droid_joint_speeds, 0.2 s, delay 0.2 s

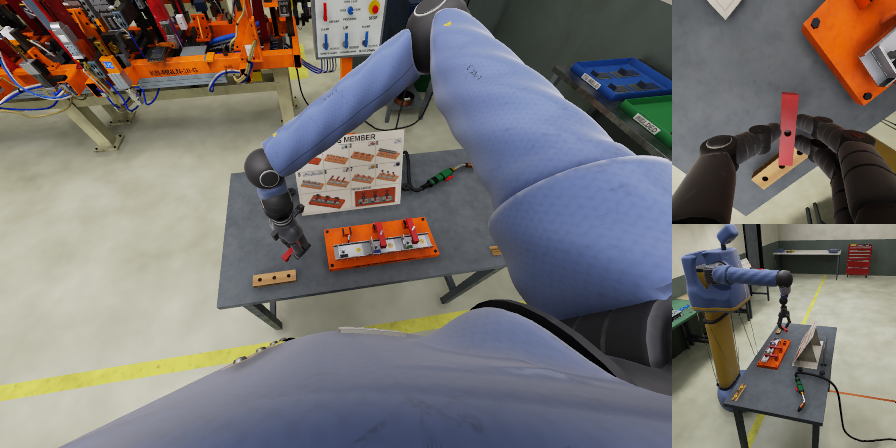R joints 91 7 -119 116 -63 -11 -28, 517 87 89, 0 0 -100, -71 -70 0, 14, tips 0 -14 175, 15 23 177, -15 23 178. Torso joints 861. Base. Head -8 58. Camera 126 -13 842, 52 -7 -85, -14 -99 0

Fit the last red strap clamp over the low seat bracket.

[0.29, 0.46, -0.17, 0.34, 0.12, 0.04, -1.27, 1.00, 0.000, 0.000, 0.000, 0.000, 0.000, 0.000, 0.000, 0.000, 0.000, -0.052, 0.000, 0.000, 0.00, 0.00, 0.00]
